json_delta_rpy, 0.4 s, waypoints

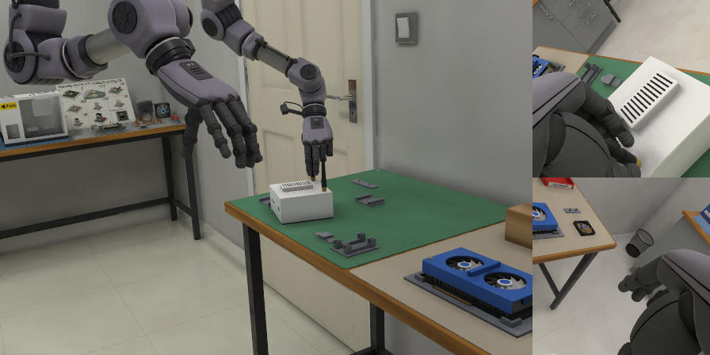R 400 -299 303, 0 0 -100, 100 0 0, 96, tips 15 -12 123, 26 105 124, 5 106 125, -16 106 122, -40 102 103. L 205 343 102, -2 1 -100, -51 86 1, 16, tips 15 -32 124, 22 -62 125, 5 -62 125, -11 -40 66, -27 -38 60. Base. Camera 885 -922 475, -53 81 -26, 85 53 -7

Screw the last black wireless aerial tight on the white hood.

{"right": {"position": {"x": 0.0, "y": -0.6, "z": 0.1}, "rotation": {"roll": -0.1, "pitch": 0.0, "yaw": 0.0}, "thumb": {"thumb_x": 0.0, "thumb_y": 0.1, "thumb_z": 0.0}}, "left": {"position": {"x": 1.8, "y": -1.3, "z": 0.4}, "rotation": {"roll": -0.5, "pitch": -0.6, "yaw": 44.2}, "thumb": {"thumb_x": -0.2, "thumb_y": -0.1, "thumb_z": 0.0}, "index": {"index_x": -0.3, "index_y": 0.3, "index_z": 0.0}, "middle": {"middle_x": 0.0, "middle_y": 0.8, "middle_z": 0.0}, "ring": {"ring_x": -0.1, "ring_y": 0.0, "ring_z": -0.6}, "little": {"little_x": 0.0, "little_y": -0.1, "little_z": 0.0}}}
